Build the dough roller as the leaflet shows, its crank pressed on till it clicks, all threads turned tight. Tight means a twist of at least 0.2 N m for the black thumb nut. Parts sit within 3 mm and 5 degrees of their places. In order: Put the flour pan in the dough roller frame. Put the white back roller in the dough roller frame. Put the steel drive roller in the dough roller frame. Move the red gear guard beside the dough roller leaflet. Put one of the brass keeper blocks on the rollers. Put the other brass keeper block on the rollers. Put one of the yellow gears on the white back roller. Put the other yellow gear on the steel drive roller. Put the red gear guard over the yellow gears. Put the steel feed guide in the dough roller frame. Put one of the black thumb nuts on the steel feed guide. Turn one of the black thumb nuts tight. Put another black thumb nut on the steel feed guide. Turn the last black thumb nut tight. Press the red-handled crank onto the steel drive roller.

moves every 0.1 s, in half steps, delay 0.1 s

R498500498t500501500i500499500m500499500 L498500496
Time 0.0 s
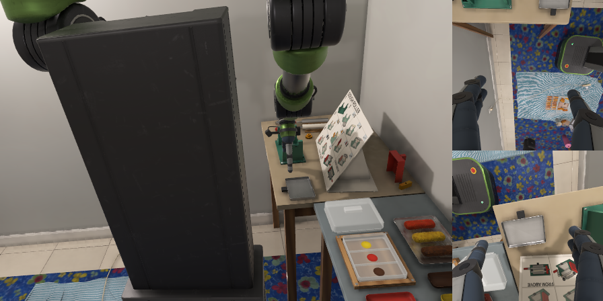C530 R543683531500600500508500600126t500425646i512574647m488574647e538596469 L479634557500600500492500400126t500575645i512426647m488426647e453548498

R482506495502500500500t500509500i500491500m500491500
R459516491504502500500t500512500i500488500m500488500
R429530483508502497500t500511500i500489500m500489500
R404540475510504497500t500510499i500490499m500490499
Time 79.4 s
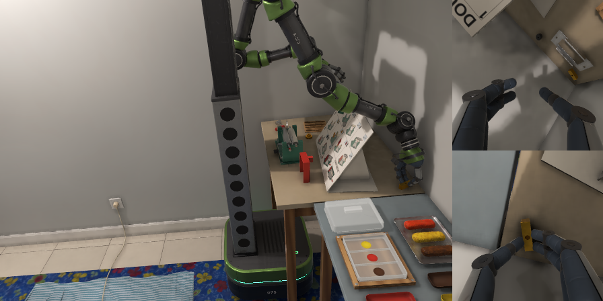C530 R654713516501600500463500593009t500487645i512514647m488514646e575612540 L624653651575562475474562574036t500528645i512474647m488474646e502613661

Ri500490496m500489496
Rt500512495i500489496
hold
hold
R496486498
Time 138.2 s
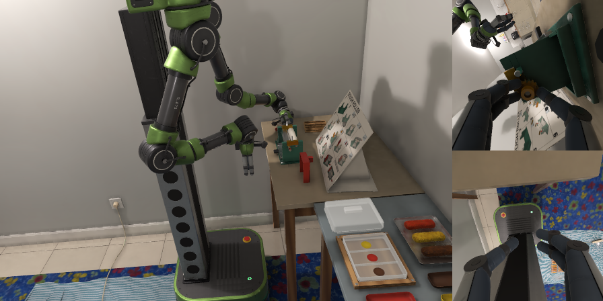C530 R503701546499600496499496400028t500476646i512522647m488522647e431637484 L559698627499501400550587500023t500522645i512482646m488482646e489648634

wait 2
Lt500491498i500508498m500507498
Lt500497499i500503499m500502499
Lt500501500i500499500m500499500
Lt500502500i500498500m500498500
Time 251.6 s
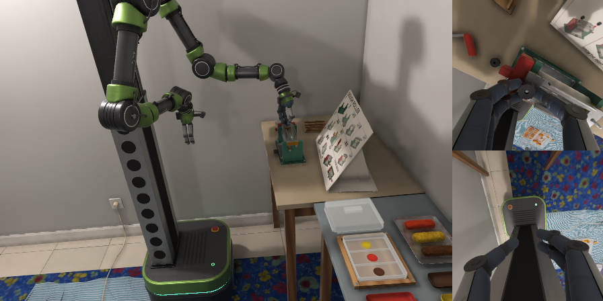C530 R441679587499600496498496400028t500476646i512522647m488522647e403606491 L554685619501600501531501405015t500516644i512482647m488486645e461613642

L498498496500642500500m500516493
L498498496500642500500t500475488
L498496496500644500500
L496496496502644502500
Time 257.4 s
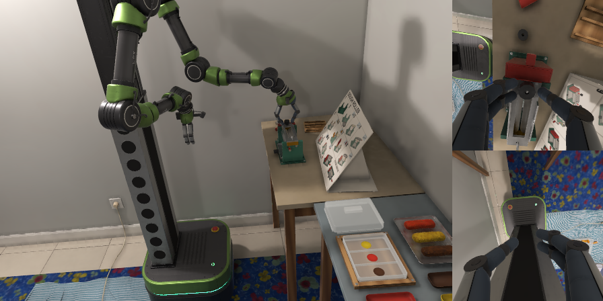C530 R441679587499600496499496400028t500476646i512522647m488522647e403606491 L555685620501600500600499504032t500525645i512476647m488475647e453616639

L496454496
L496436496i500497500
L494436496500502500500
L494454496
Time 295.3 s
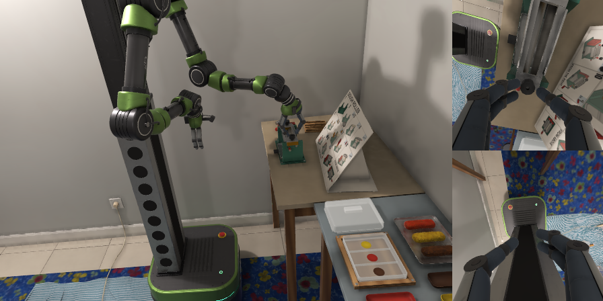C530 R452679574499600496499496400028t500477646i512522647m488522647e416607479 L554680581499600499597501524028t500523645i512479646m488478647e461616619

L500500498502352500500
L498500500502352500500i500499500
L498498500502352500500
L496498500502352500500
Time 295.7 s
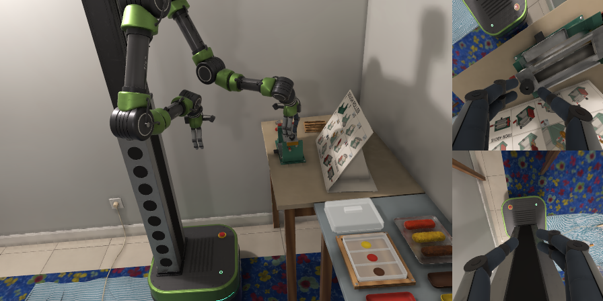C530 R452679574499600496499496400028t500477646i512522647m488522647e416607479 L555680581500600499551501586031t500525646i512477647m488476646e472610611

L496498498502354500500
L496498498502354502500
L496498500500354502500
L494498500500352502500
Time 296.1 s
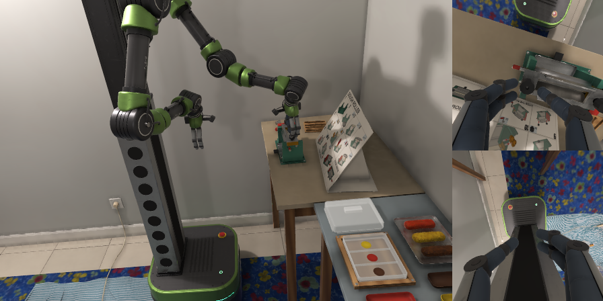C530 R452679574499600496499496400028t500477646i512522647m488522647e416607479 L555681581501600499473501596031t500525646i512476647m488476646e485602605

L494498500500352502500
L494498500500352502500
L494498500500352502500
L494498500500352502500
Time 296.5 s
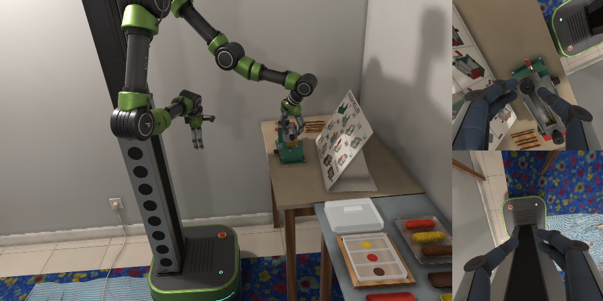C530 R452679574499600496499496400028t500477646i512522647m488522647e416607478 L555680581501600500411501546031t500525646i512476647m488476646e493596606

L494498498500352502500
L496498496498352502500
L496500496498352500500
L496500498498352500500
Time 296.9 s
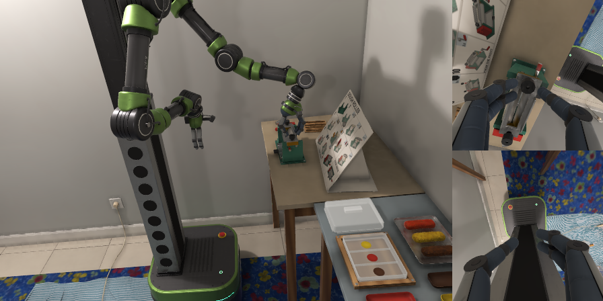C530 R452679574499600496499496400028t500477646i512522647m488522647e416607478 L555680581501600501405501468031t500525646i512476647m488476646e490601613

L496500496498352500500
L496498498498352500500
L496500496498354500500
L496500498498354500500
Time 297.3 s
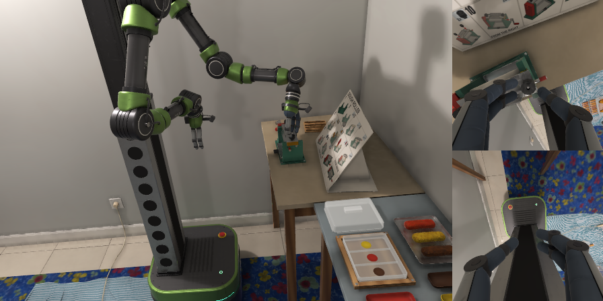C530 R452679574499600496499496400028t500477646i512522647m488522647e416607478 L555680581501600501458501409031t500525646i512476647m488476646e478609620

L496500498498354500500
L498500496498354498500
L498500496498358498500
L500504494498382496500
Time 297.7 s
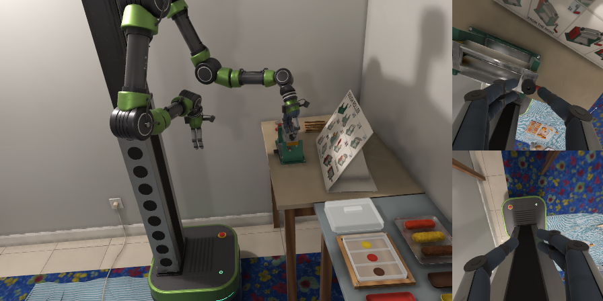C530 R452679574499600496499496400028t500477646i512522647m488522647e416607479 L555680581499600501537501407031t500525646i512476647m488476646e465615623

L500508494498412496500
L500516494500446498500
L498522496
L496520496
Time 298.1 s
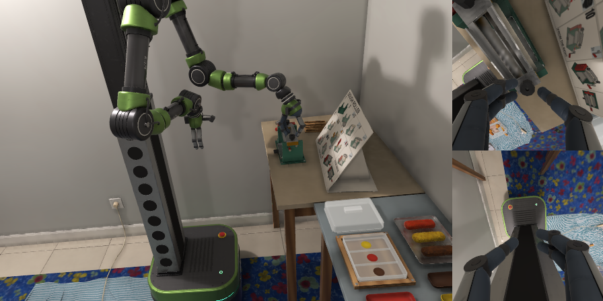C530 R452679574499600496499496400028t500477646i512522647m488522647e416607479 L555681581500600500581500441031t500525646i512476647m488476646e459617623

L496514498
hold
hold
hold
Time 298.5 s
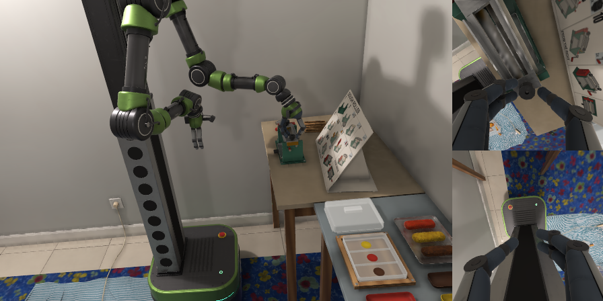C530 R452679574499600496499496400028t500477646i512522647m488522647e416607479 L555684581500600500583500445031t500525646i512476647m488476646e459617623

L498502496500504500500t500497500i500503500m500502500
L498504496500506500500t500495500i500505500m500505500
L498504496500510500500t500495500i500505500
L498504498500510500500t500495500i500505500m500505500
L498504498500510500500t500499500i500505500m500505500
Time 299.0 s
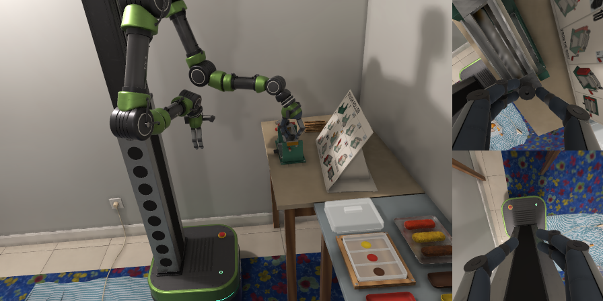C530 R452679574499600496499496400028t500477646i512522647m488522647e416607479 L555684581500600500582500442023t500521646i512480647m488480646e460617623

L496504498500516500500i500505500m500505500
L496504498500548500500i500502500m500499500
L496502498500586500500t500493498i500503499m500503499
L498502496500618500500t500487496i500506498m500506498
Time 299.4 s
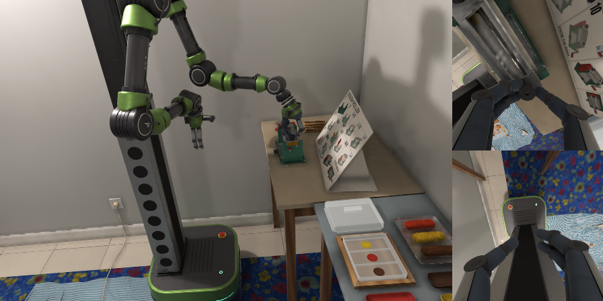C530 R452679574499600496499496400028t500477646i512522647m488522647e416607479 L555685581500600500576500434020t500521646i512484647m488483647e460617623

L498500496500634500500i500507497m500507497
L496500496500640500500t500487495i500507497m500508497
L494500498498642500500t500486495i500508497m500509497
L494500498498644500500i500508497m500510497
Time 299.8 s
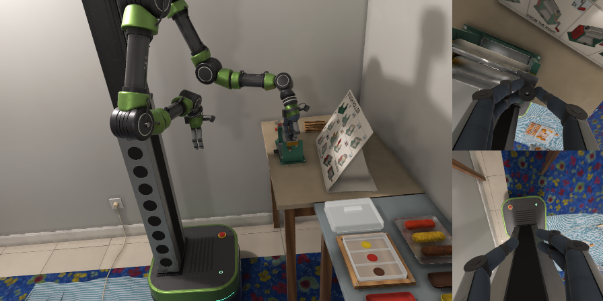C530 R452679574499600496499496400028t500477646i512522647m488522647e416607479 L555685581500600501519501402016t500518645i512486646m488484646e468614623

L494500498498644502500t500486495
L494498500500644502500
L494498500500642502500
L492498503502642502500
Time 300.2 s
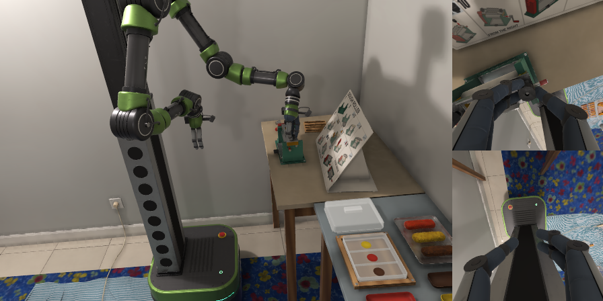C530 R452679574499600496499496400028t500477646i512522647m488522647e416607478 L555685581501600500444501417016t500518645i512486646m488484646e482607619

L492498503502642502500
L492496505502642502500
L492496505502642502500
L492496505504642502500t500488496i500506498m500508497
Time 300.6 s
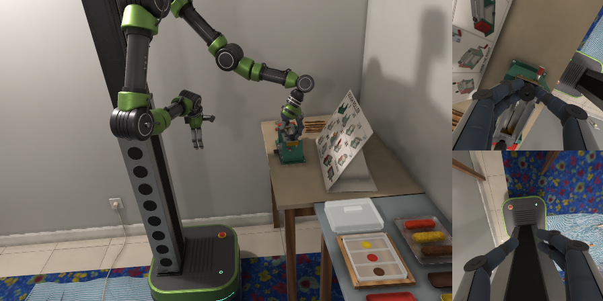C530 R452679574499600496499496400028t500477646i512522647m488522647e416607479 L554685581501600499402501480016t500518645i512486646m488484646e493598612

L492496505504644502500t500487495i500507497m500509497
L494498504504644500500t500486495i500508497
L498498504502644500500
L498500502502642498500t500487495m500510496
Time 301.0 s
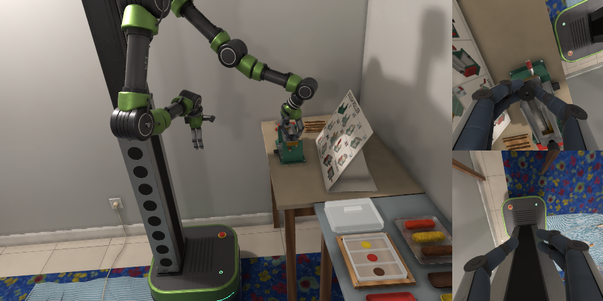C530 R452679574499600496499496400028t500477646i512522647m488522647e416607479 L554685581500600499417501555016t500518645i512486646m488484646e495594604

L500500502502642498500
L500500502504642498500
L500500500504642498500
L500498500504642498500
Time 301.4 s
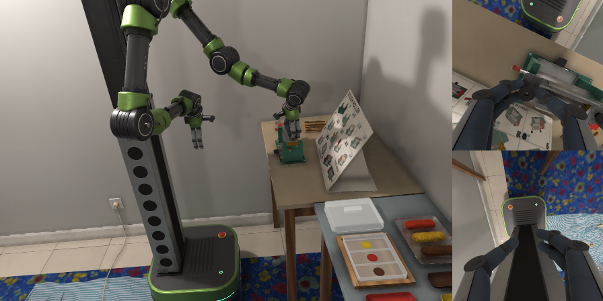C530 R452679574499600496499496400028t500477646i512522647m488522647e416607479 L554685581500600498479501598016t500517645i512485646m488483646e485601604

L500498500502642498500
L500498498502642498500
L500500498502642498500t500490496i500508497m500510497
L500500498502642498500t500491497i500507498m500509497
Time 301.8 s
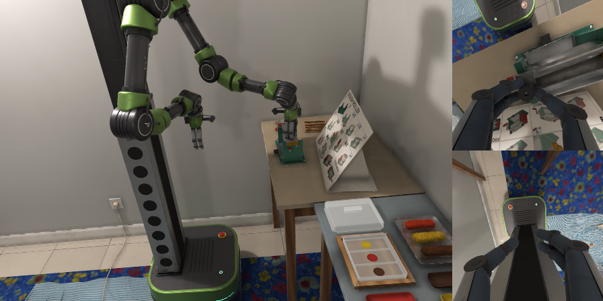C530 R452679574499600496499496400028t500477646i512522647m488522647e416607479 L555685581499600499554501584016t500517645i512485646m488483646e472610610

L500500498500642498500t500492497i500506498m500508497
L498500496500638498500t500491497m500509497
L498500496500632496500i500507497
L500498496500602496500t500489496i500508497m500510497
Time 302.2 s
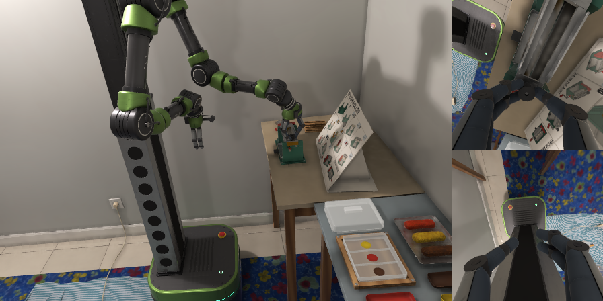C530 R452679574499600496499496400028t500477646i512522647m488522647e416607479 L555685581498600500598502522016t500518645i512485646m488483646e462615618

L500498498500562496500t500487495i500508497m500510496
Lt500490496i500506498m500509497
L498498498500510498500t500491497i500505498m500508497
Li500506498
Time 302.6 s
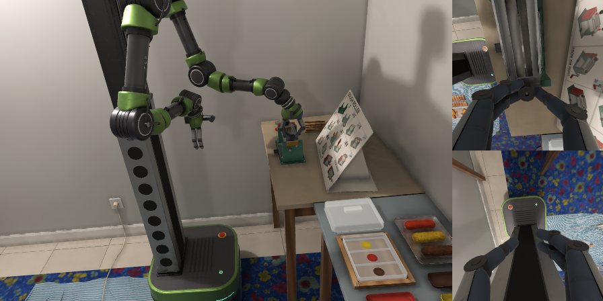C530 R452679574499600496499496400028t500477646i512522647m488522647e416607478 L555685581500600500597500478016t500518645i512486646m488483646e459617622

hold
hold
L498492498t500494498i500504499m500506498
L498484498500498500500t500499500i500501500m500501500
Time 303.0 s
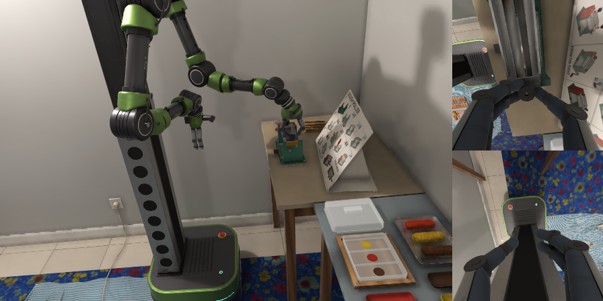C530 R452679574499600496499496400028t500477646i512522647m488522647e416607479 L555685581500600500597500476016t500518645i512485646m488483646e459617622

L498474498500486500500t500501500i500499500m500499500
L498470498500466500500t500502500i500498500m500498500
L496478498500432500500t500504499i500497499m500498499
L494490498500398502500t500505500i500493500m500496500
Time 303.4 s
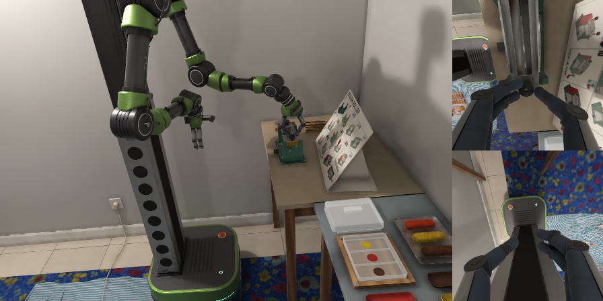C530 R452679574499600496499496400028t500477646i512522647m488522647e416607479 L555681581500600500599500486020t500520645i512484646m488481647e459617622

L496498498500372500500m500496500
L498500498500360500500t500503500m500497500
L500500498502354498500t500502500i500497500
L500500498502352500500m500499500
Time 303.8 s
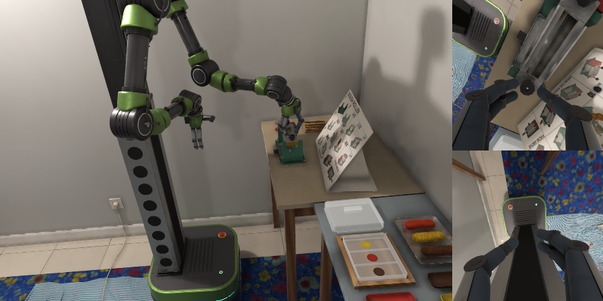C530 R452679574499600496499496400028t500477646i512522647m488522647e416607479 L554681582499600499586501551030t500524645i512477646m488477646e463615617

L498498498502352500500
L498498498502352500500
L496498500502352500500
L496500500502352500500
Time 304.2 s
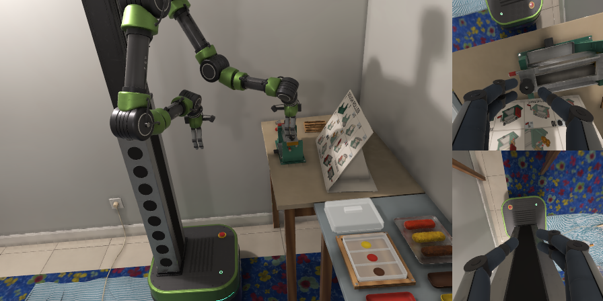C530 R452679574499600496499496400028t500477646i512522647m488522647e416607479 L555681581500600499522501597032t500525645i512476646m488476646e475608609

L496498500502352502500
L496498500502354502500
L494496500500354502500
L494498500500354502500
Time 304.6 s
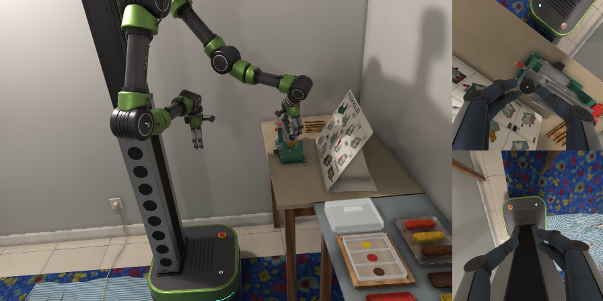C530 R452679574499600496499496400028t500477646i512522647m488522647e416607479 L555681581501600500445501583032t500525645i512476646m488476646e488599604

L492498501500352502500
L494498498500352502500
L494498498500352502500
L496498498500352500500
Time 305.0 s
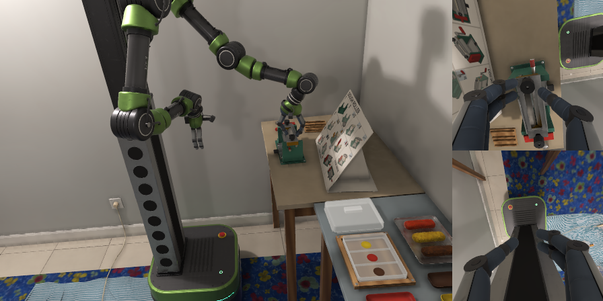C530 R452679574499600496499496400028t500477646i512522647m488522647e416607478 L554681581501600500402501518032t500525645i512476646m488476646e494596608

L496498496498352500500
L496500498498352500500
L496500498498352500500
L496500496498352502500
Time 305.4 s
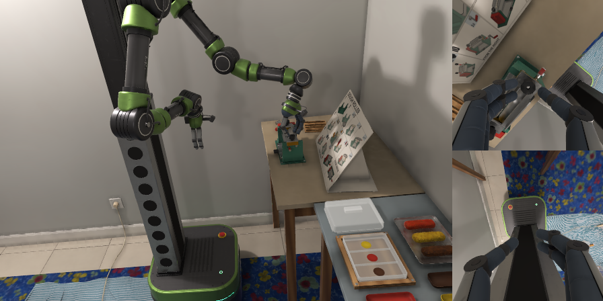C530 R452679574499600496499496400028t500476646i512522647m488522647e416607478 L555681581501600501419501441032t500525645i512476646m488476646e488603615

L496500496498352500500
L496500496498352500500
L496500498498354500500
L496500498498354498500
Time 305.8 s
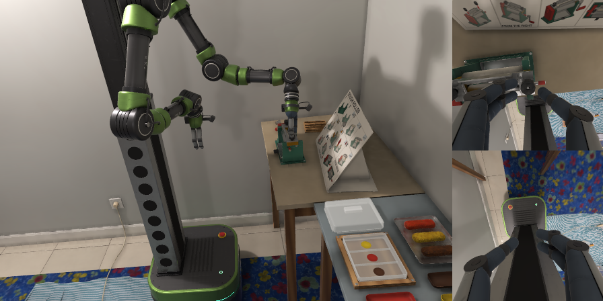C530 R452679574499600496499496400028t500477646i512522647m488522647e416607478 L555681581500600501488501401032t500525645i512476646m488476646e475611621

L496500496498356498500
L498500496498358498500
L500502496498382498500
L500508494498412496500
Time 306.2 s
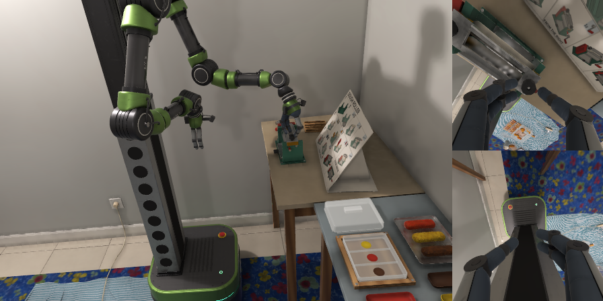C530 R452679574499600496499496400028t500476646i512522647m488522647e416607479 L555681581499600501562501421032t500525645i512476646m488476646e463616624

L500518494500446498500
L498522496
L496520498
L496512498
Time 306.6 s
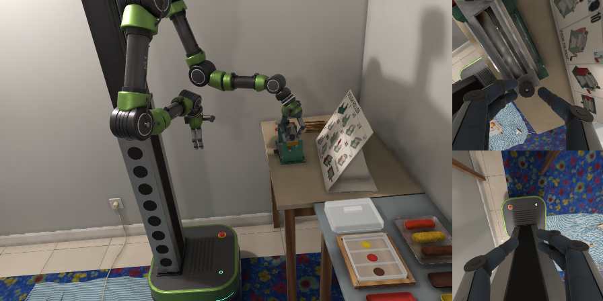C530 R452679574499600496499496400028t500477646i512522647m488522647e416607479 L555683581500600500583500444032t500525645i512476646m488476646e460617623

hold
hold
hold
L498504496500504500500t500496500i500505500m500505500
L498504496500506500500
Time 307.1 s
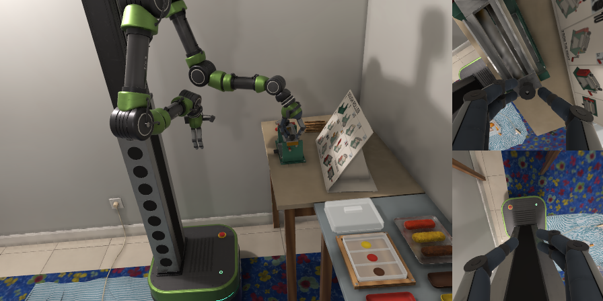C530 R452679574499600496499496400028t500477646i512522647m488522647e416607479 L555684581500600500583500445031t500525645i512476646m488477646e459617623

L498504496500510500500t500496500m500505500
L498504496500510500500t500496500i500505500m500505500
L498504496500510500500t500496500m500505500
L496504498500516500500t500501500i500505500m500505500
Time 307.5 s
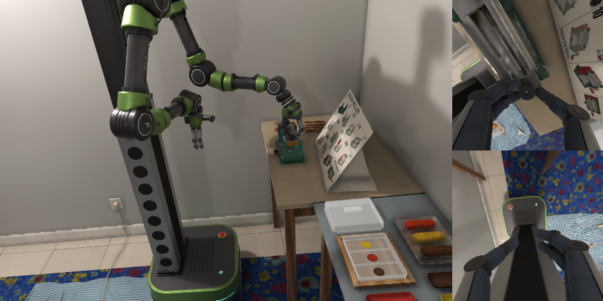C530 R452679574499600496499496400028t500477646i512522647m488522647e416607479 L555685581500600500580500441021t500520645i512482646m488482647e460617623

L496504498500548500500t500499500i500501500m500501500
L496504498502586500500t500489496i500507497m500508497
L498502496500616500500t500478491i500513494m500513494
L498500496500632500500t500473487i500518492m500518492
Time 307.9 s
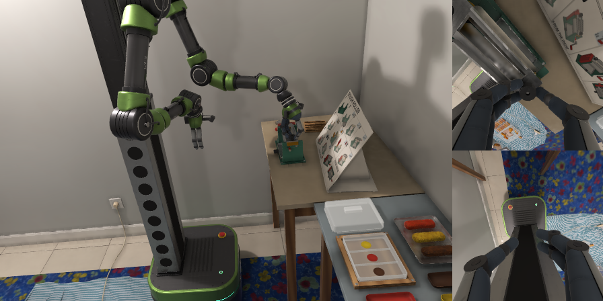C530 R452679574499600496499496400028t500477646i512522647m488522647e416607479 L555685581500600501561501421017t500519645i512485646m488485646e461616623

L496500496498638500500
L496498498498640500500
L494498498498640500500
L494498498498642500500
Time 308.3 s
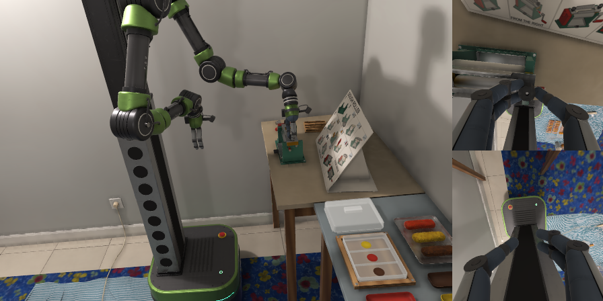C530 R452679574499600496499496400028t500477646i512522647m488522647e416607478 L555685581500600501491501400015t500518644i512486645m488486646e471613622

L494498500498642502500
L494498500500642502500
L494498500500640502500
L494496500502640502500
